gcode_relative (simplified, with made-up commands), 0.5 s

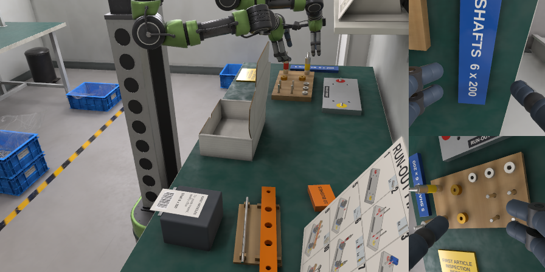R 444 61 993, 33 45 -83, -7 -87 -49, 55, tips 0 -36 146, 12 36 146, -12 36 146. L 541 388 897, 12 0 -99, 0 100 0, 64, tips 0 41 145, 12 -40 146, -12 -40 147. Base. Camera 567 -1255 1417, -29 81 -51, 95 30 -7

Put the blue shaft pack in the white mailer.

T2 G91 G1 X-5.0 Y0.9 Z-37.0 A0.0 B0.0 C0.0 S64.8
